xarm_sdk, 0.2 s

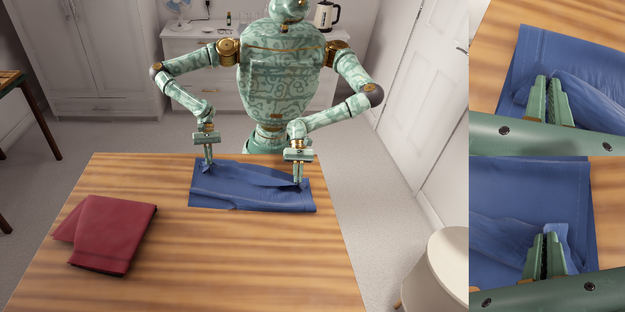R 500 -296 57, 63 12 -76, 19 -98 0, 4. L 588 57 53, 78 -2 -63, 0 -100 3, 6. Base. Camera 1425 -153 866, -77 -3 -64, -4 100 0
right.set_servo_cartesian([499.6, -295.6, 57.2, 179.9, -40.2, 11.2])
right.set_gripper_position(27)
left.set_servo_cartesian([588.1, 56.6, 52.9, 177.6, -50.8, 1.6])
left.set_gripper_position(46)
base.move(0.0, 0.0, 0.0)

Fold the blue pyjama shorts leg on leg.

right.set_servo_cartesian([503.1, -295.6, 62.6, 179.9, -40.2, 11.2])
right.set_gripper_position(36)
left.set_servo_cartesian([589.5, 56.5, 55.3, 177.6, -50.8, 1.6])
left.set_gripper_position(55)
base.move(0.1, -0.1, 0.0)
